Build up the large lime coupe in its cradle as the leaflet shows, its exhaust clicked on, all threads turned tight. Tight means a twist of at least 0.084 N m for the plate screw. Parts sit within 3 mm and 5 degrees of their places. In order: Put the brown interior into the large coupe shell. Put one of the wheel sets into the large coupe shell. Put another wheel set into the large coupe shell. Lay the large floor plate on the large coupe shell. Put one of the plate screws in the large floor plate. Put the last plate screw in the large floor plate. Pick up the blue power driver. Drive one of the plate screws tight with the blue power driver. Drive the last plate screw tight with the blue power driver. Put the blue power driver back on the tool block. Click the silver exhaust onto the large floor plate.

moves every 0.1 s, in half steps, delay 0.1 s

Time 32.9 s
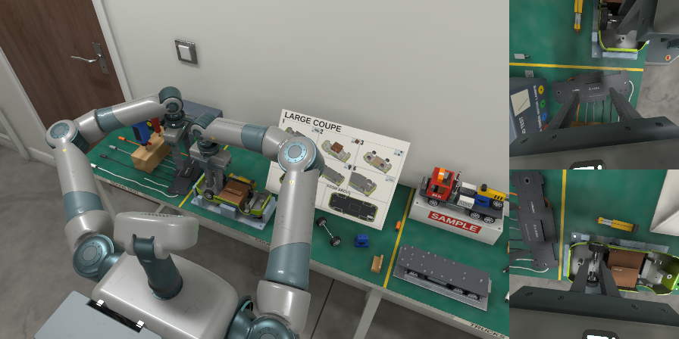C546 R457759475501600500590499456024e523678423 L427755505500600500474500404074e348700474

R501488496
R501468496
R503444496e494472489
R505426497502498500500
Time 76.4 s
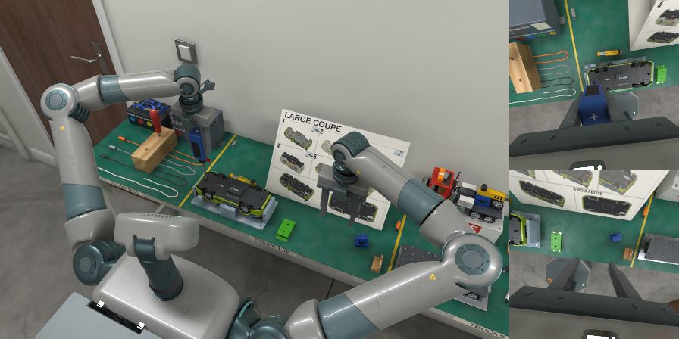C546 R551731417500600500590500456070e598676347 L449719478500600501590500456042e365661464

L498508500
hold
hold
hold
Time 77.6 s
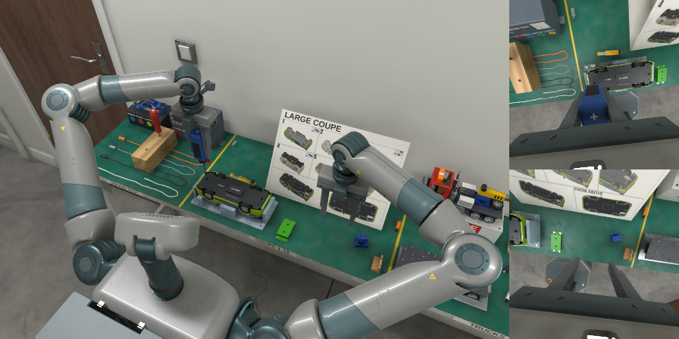C546 R551731417500600500590500456070e598676347 L449720478500600500590500456042e365661465

hold
hold
L498508498
hold
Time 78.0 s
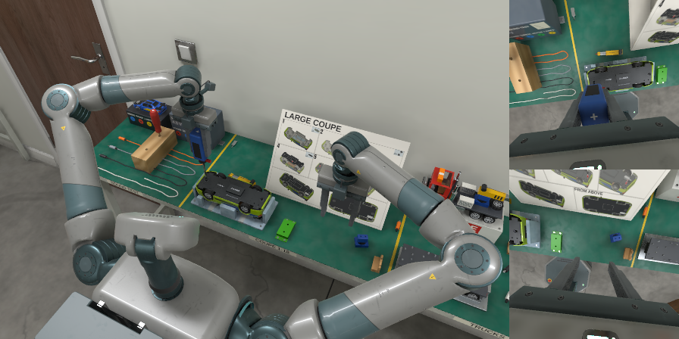C546 R551731417500600500590500456070e598676347 L449720478500600500590500456042e365661465

hold
L496508499
hold
L498508500
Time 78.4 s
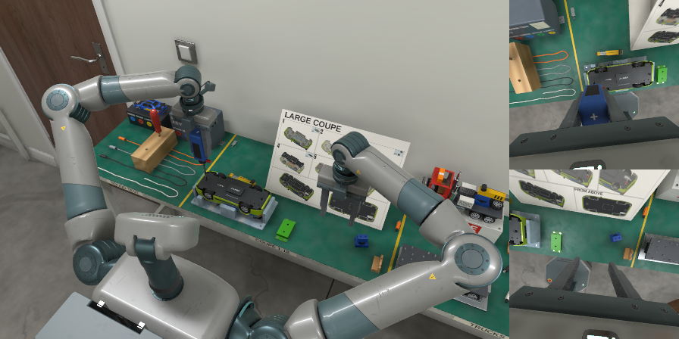C546 R551731417500600500590500456070e598676347 L449720478500600500590500456042e365661465

hold
L498508498
hold
hold
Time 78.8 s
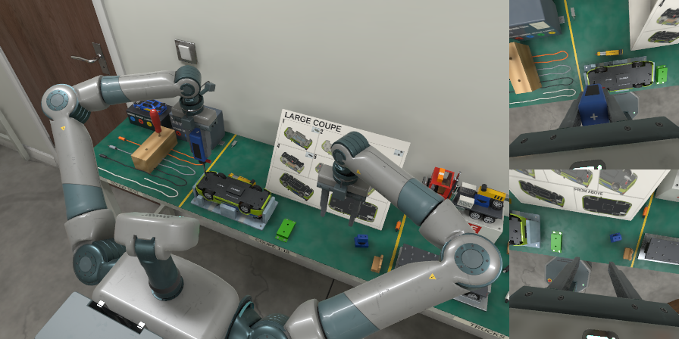C546 R551731417500600500590500456070e598676347 L449720478500600501590500456042e365661465

L498508500
L498508500
hold
hold
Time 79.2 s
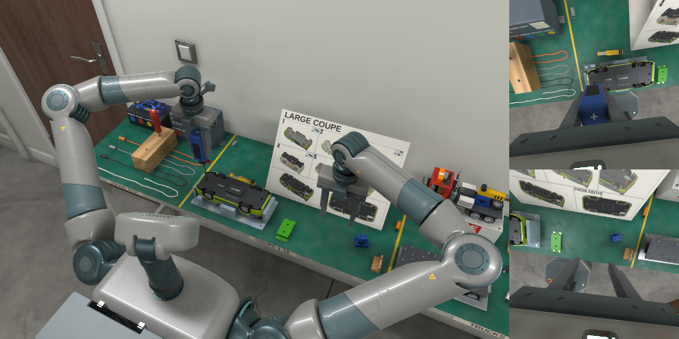C546 R551731417500600500590500456070e598676347 L449721478500600500590500456042e365661465

L498508500
hold
hold
hold
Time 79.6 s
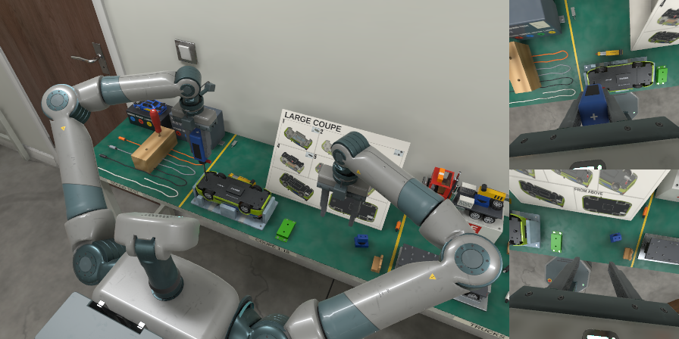C546 R551731417500600500590500456070e598676347 L449721478500600500590500456042e365661465

L498510498
hold
hold
L498508500
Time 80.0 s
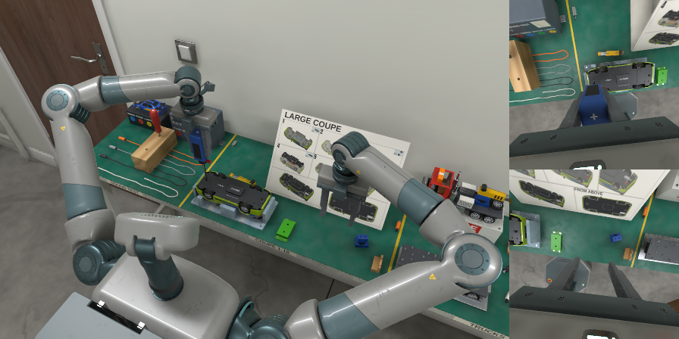C546 R551731417500600500590500456070e598676347 L449721478500600500590500457042e365661465

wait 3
L498510498
hold
hold
L498506500500498500500
L498504500498490500500
L498502500498488500500
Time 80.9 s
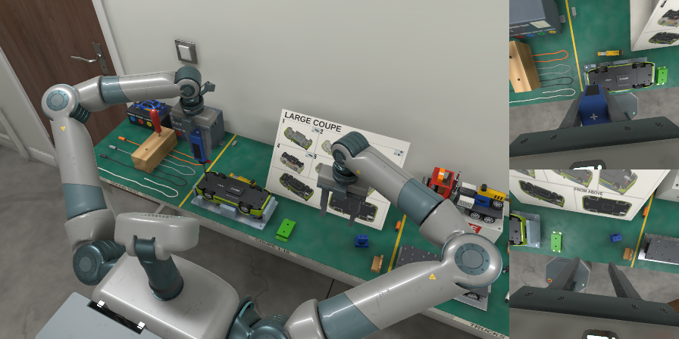C546 R551731417500600500590500456070e598676347 L449721478500600501590500457042e365661465

L498500500500488500500
L498492498500492500500
L498486498
L498484498
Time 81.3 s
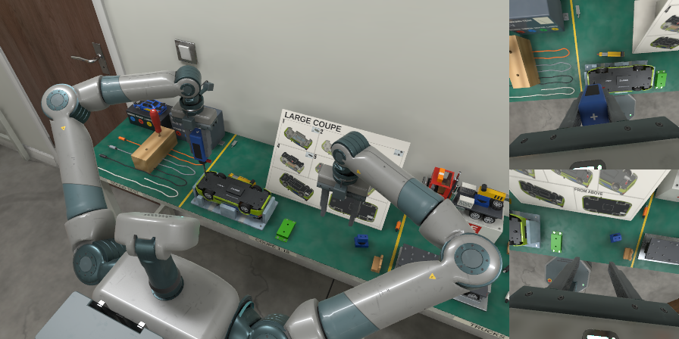C546 R551731417500600500590500456070e598676347 L449721478500600500593500463042e365661465

hold
R498498498
hold
hold
L501474496
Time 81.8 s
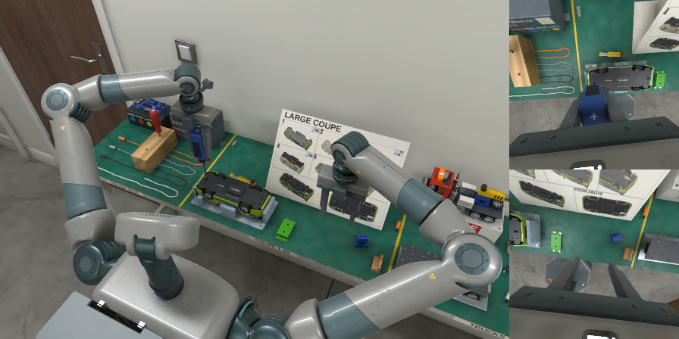C546 R551731417500600500590500456070e598676347 L449719478500600500593500463042e365660464

L509454491
L544448477500502500500e550466492
L585460461500504500500e584460493
L618476448500506500500e616460496
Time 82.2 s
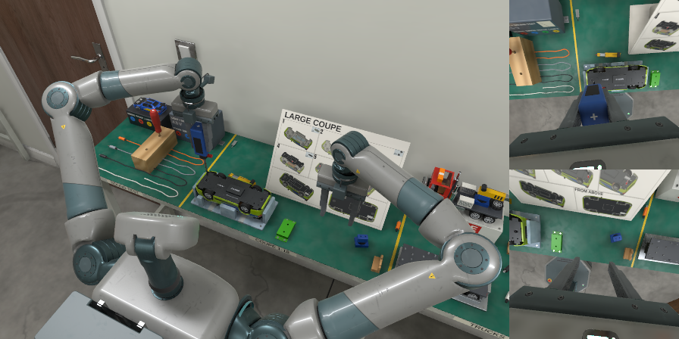C546 R550731417500600500590500456070e598676347 L452713476500600500593500463042e367658463

L635486441502506500500e630466497
L640490437500508500500e635472493
L640492435500508498500e638476488
L638492437500508498500e637482481
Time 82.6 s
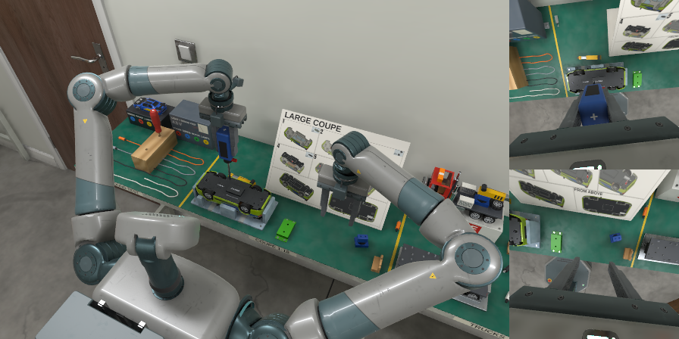C546 R551731417500600500590500456070e598675347 L474711468499600500591501459042e387652463

L631494440500506498500e631488478
L607502450e608496481
L576510466500504498500
L540510480
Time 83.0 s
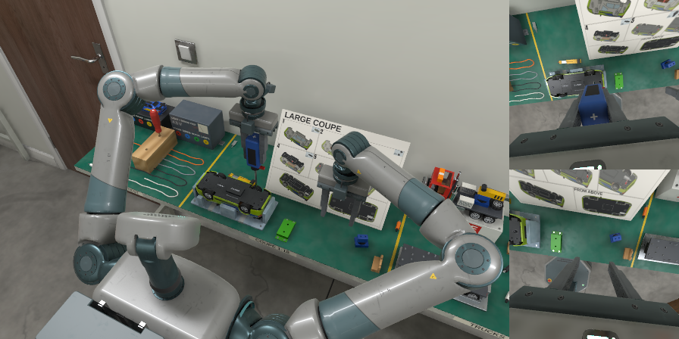C546 R551731417500600500590500456070e598675347 L496711458499600500590501456042e411649459

hold
L503498496
hold
hold
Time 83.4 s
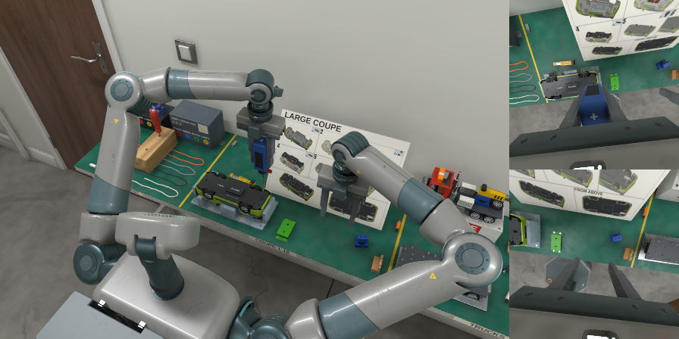C546 R551731417500600500590500456070e597675347 L498712457500600500590500456042e413649459

hold
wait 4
L494496499
hold
hold
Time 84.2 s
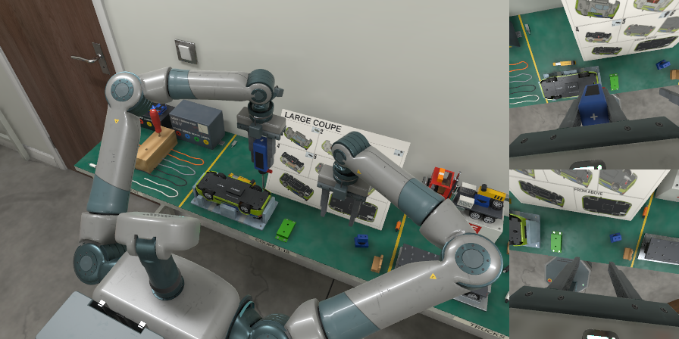C546 R551731417500600500590500456070e598676347 L498712457500600500590500455042e413649459

hold
hold
L492510489
L487522478
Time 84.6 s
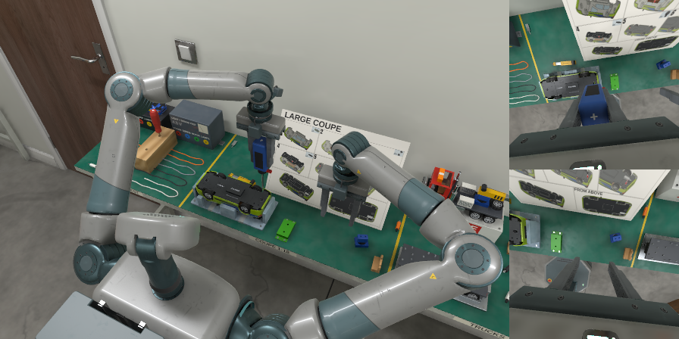C546 R551731417500600500590500456070e598676347 L498712457500600500590500455042e413649459

L485530477
L490528484
L493518493
hold
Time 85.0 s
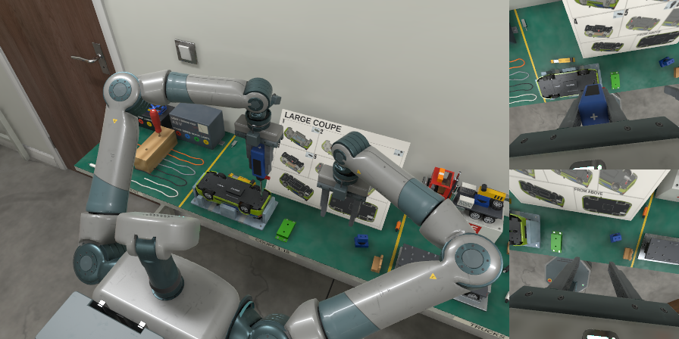C546 R551731417500600500590500456070e598676347 L496718454500600500590500455042e411650460

hold
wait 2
L498500500
L498506500
L498510500
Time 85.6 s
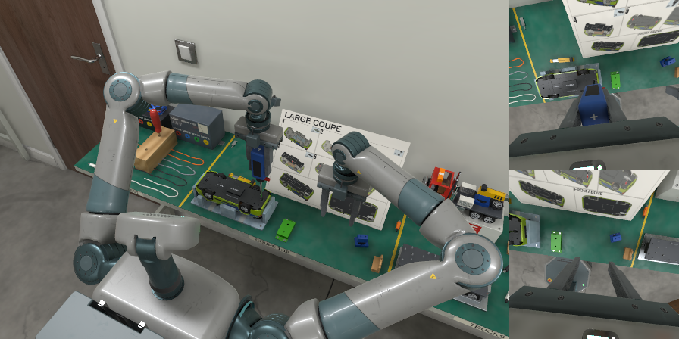C546 R551731417500600500590500456070e598676347 L496718454500600500590500455042e411650460

L496512497
L496514497
L496512499
L498510500
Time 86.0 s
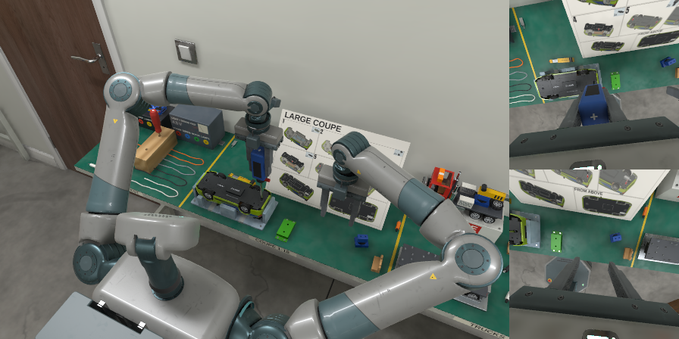C546 R551731417500600500590500456070e598676347 L496719454501600501590500456042e411651460

hold
L498508500
L496508499
hold
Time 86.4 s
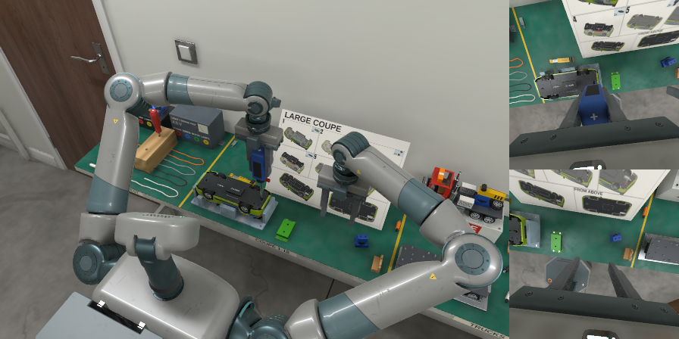C546 R551731417500600500590500456070e598676347 L497719454500600500590500456042e412651461

hold
hold
hold
L496508499
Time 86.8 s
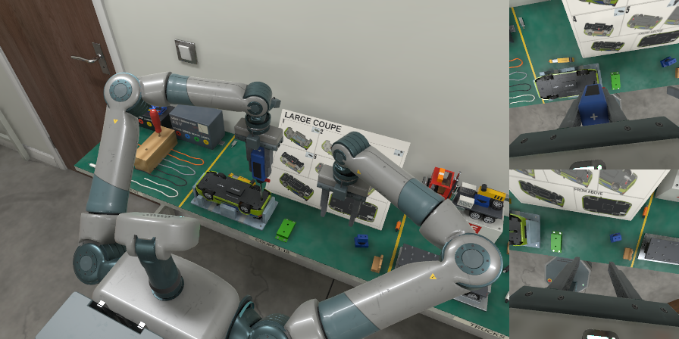C546 R551731417500600500590500456070e598676347 L496719454500600500590500456042e411651461

hold
hold
hold
L498508500
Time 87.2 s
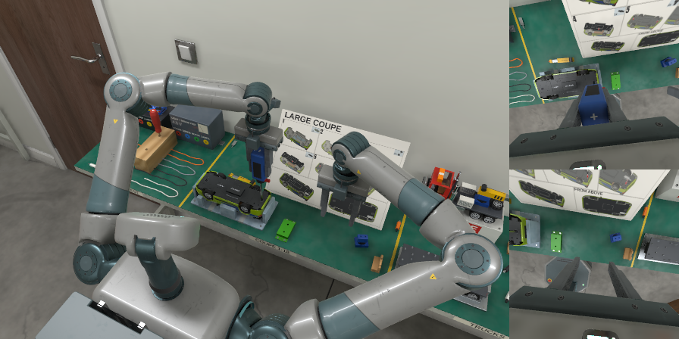C546 R551731417500600500590500456070e598676347 L496720454501600500590500456042e411651461

hold
hold
L496508499
L496508499
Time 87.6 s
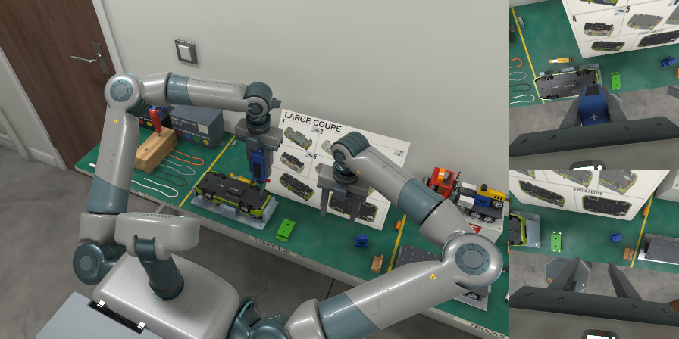C546 R551731417500600500590500456070e598676347 L497720454500600500590500456042e412651461

hold
L496508499
hold
hold
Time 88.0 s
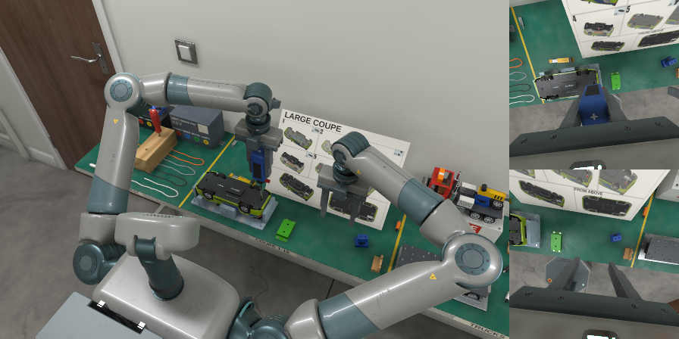C546 R551731417500600500590500456070e598676347 L496720454500600500590500456042e411651461

L496508499
hold
L496508499
hold
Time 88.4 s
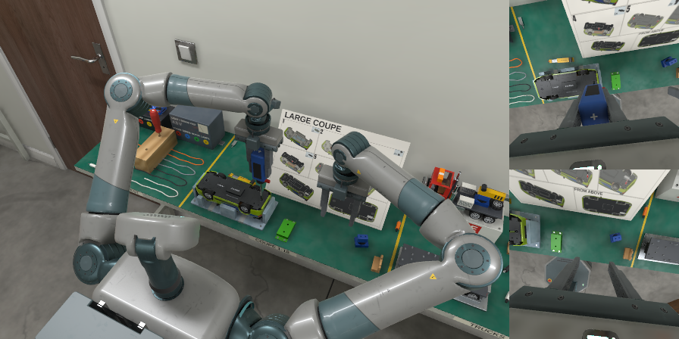C546 R551731417500600500590500456070e598676347 L496720454500600500590500455042e411651461

hold
L496508499
hold
L496508499
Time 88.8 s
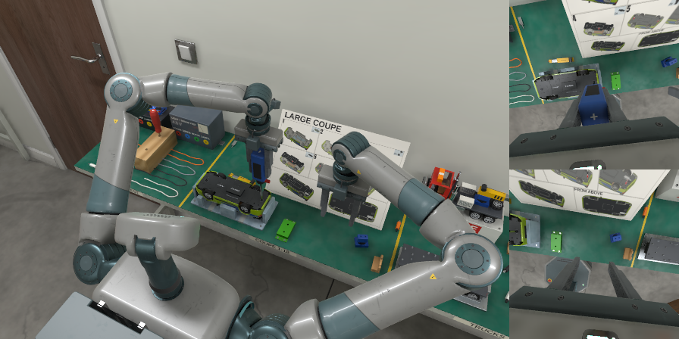C546 R551731417500600500590500456070e598676347 L496721454500600500590500456042e411652461

hold
hold
hold
hold
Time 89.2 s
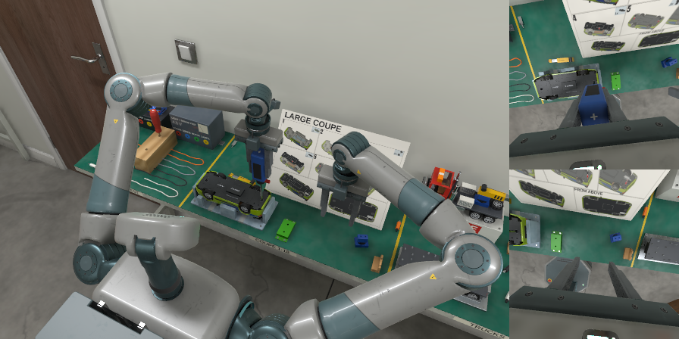C546 R551731417500600500590500456070e598676347 L496721454501600500590500456042e411652461

hold
hold
hold
hold
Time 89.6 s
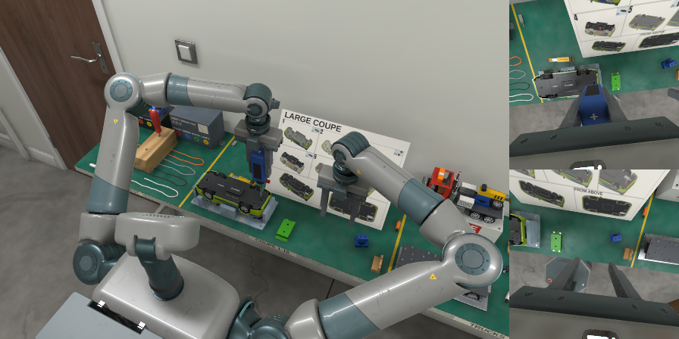C546 R551731417500600500590500456070e598676347 L496721454501600500590500457042e411652461

hold
hold
L498510500
hold
L498508500
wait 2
L496506499500496500500
L496502499500490500500
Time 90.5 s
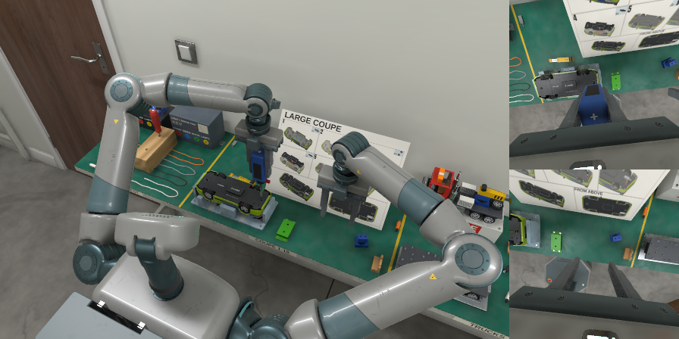C546 R551731417500600500590500456070e598676347 L497721454500600500590500457042e411652461

L496500499500486500500
L496498499500488500500
L496492499500492500500
L496484499
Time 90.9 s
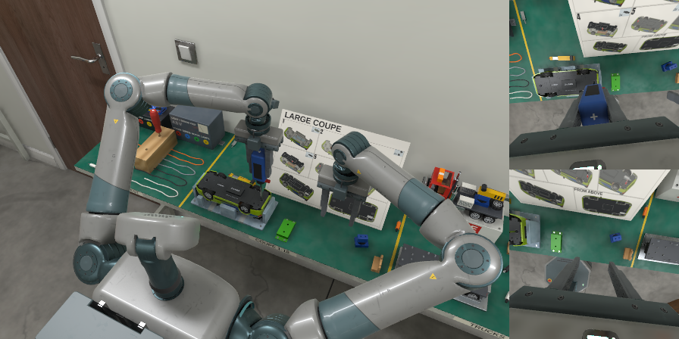C546 R551731417500600500590500456070e598676347 L496721454500600500592500462042e411651461

hold
hold
L498492498
hold
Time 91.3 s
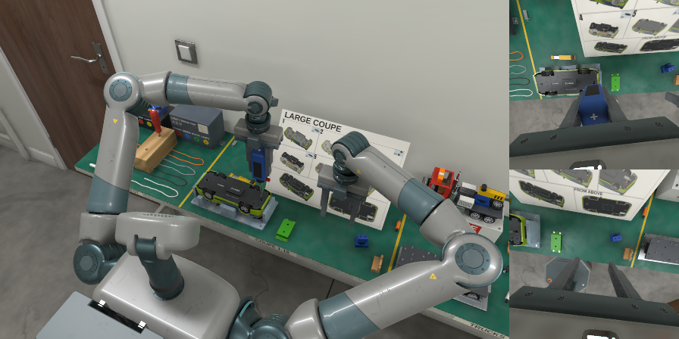C546 R551731417500600500590500456070e598676347 L496719454500600500593500463042e411650460

hold
hold
L496474499
L489450502
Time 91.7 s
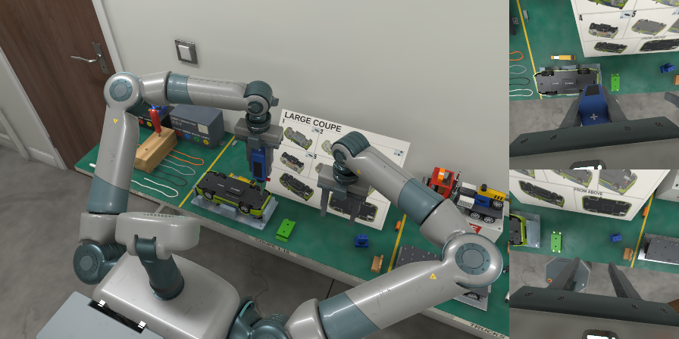C546 R551731417500600500590500456070e598676347 L497719454500600500593500463042e411650460

L462436520e469486493
L428440543e437492504
L396458566500502500500e406504515
L376478579e389518525
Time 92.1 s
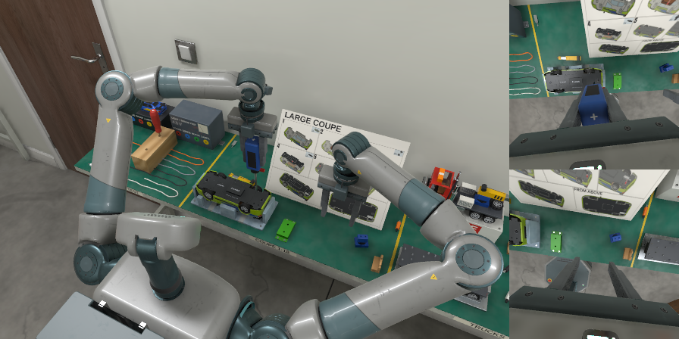C546 R551731417500600500590500456070e598676347 L488709460500600500593500463042e403648460

L367492584500504500500e382528526
L365496584e383534524
L365496584e386536518
L365496584502502502500e391538513
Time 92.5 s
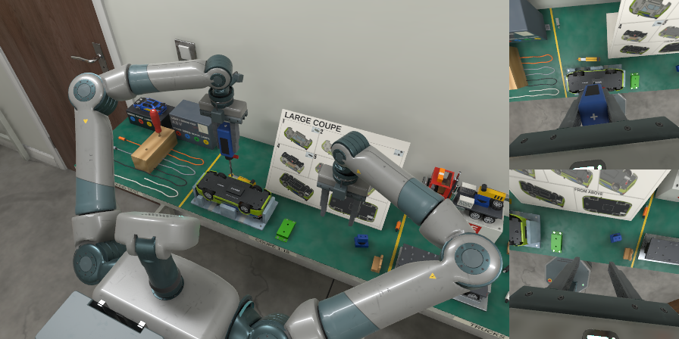C546 R551731417500600500590500456070e598676347 L469709472501600500592499462042e387652463

L365496586502504502500e395540508
L365498586e400542504
L365498586500504500500e405544501
L365496586e411544500
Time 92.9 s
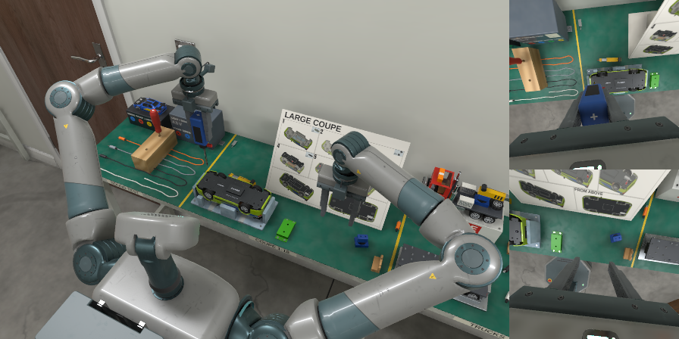C546 R551731417500600500590500456070e598676347 L445709487500600500592500460042e365660464

L367496584500504500500e419544497
L367496586e428542495
L365498586e436540494
L365496586502502502500e442536493
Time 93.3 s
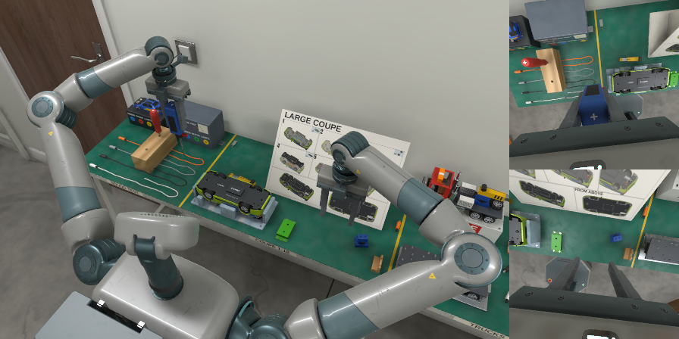C546 R550731417500600500590500456070e598676347 L423709501501600499591499458042e351667463

L367496586502502502500e450520486
L367498584502504502500e460514485
L369502582e467514489
L378510578e472522496
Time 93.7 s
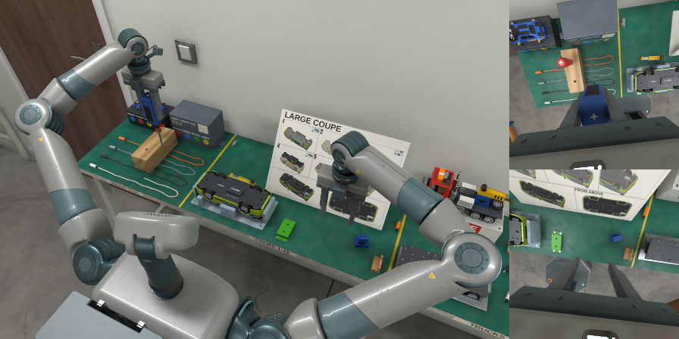C546 R550731417500600500590500456070e598676347 L402709515501600499590499457042e343671460

L405526560502502500500e476526500
L439538539
L469532519
L489516506
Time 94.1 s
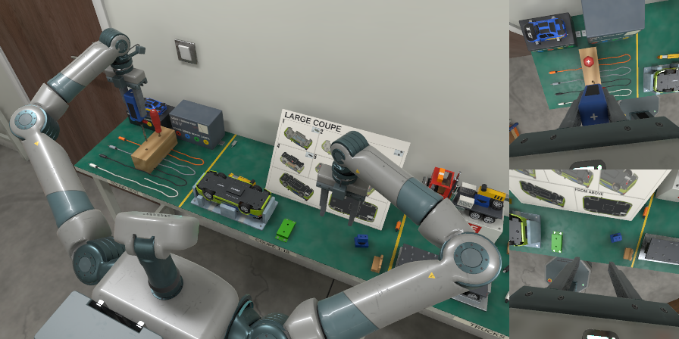C546 R550731417500600500590500456070e598676347 L389715523501600500590499456042e339675460

hold
hold
hold
hold
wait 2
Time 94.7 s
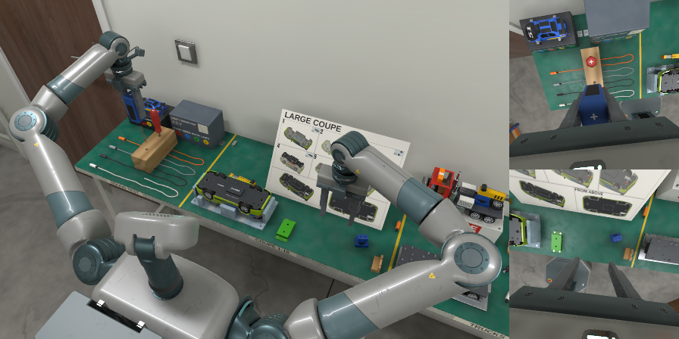C546 R550731417500600500590500456070e598676347 L388716524500600500590500456042e338676460

hold
L505494497
L507494495
hold
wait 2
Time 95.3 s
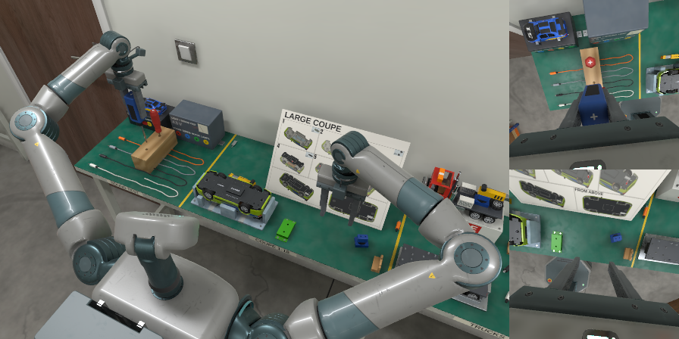C546 R550731417500600500590500456070e598676347 L389715523500600500590500456042e339676460

hold
L496514489
L491532482
L491544482
L494546489
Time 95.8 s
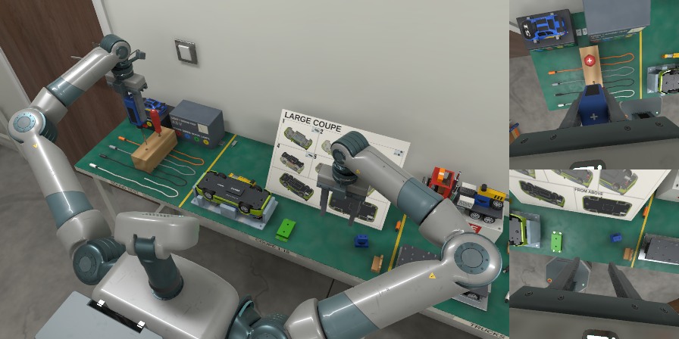C546 R550731417500600500590500456070e598676347 L388720522500600500590500456042e336678459

L497554495
L501564496e488526502
L501570496e488526502
L501566496
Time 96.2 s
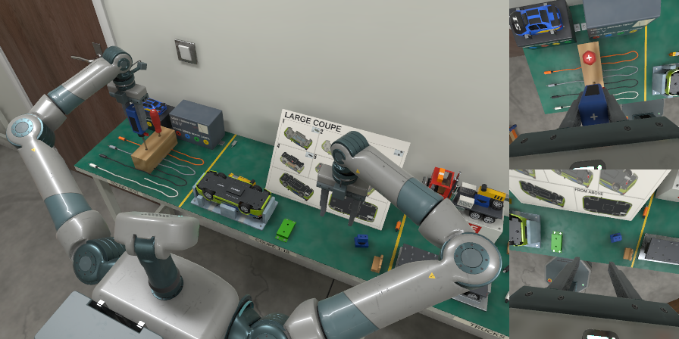C546 R550731417500600500590500456070e598676347 L388729521500600500590500456042e333682460

L501550496
L500534498500500500500
hold
L500506498
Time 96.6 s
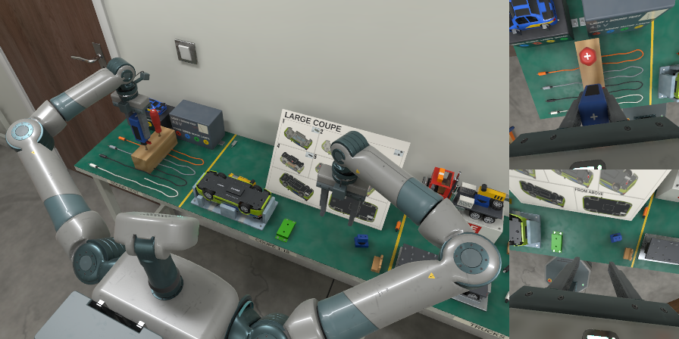C546 R550731417500600500590500456070e598676347 L388737521500600500590500456042e331686459

hold
hold
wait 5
L498498498500500500526
hold
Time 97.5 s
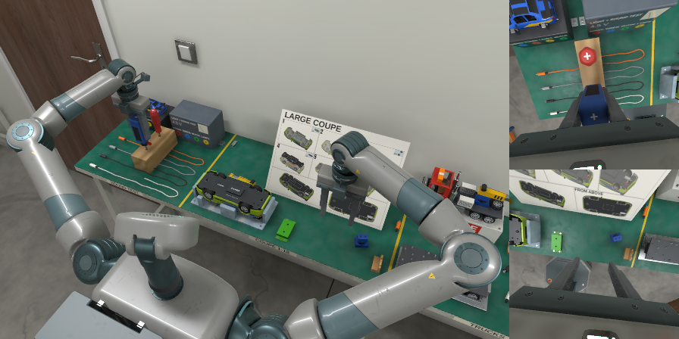C546 R550731417500600500590500456070e598676347 L388738521500600500590500456050e331686460

hold
L500500498
L500486498
L500460498
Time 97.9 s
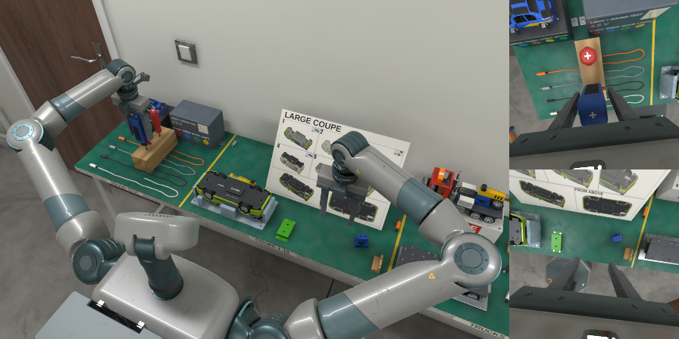C546 R550731417500600500590500456070e598676347 L388738521500600500590500456068e331686460

L500422498
L501386496e530448501
L511366496502500500500e542434501
L527358496e558426503
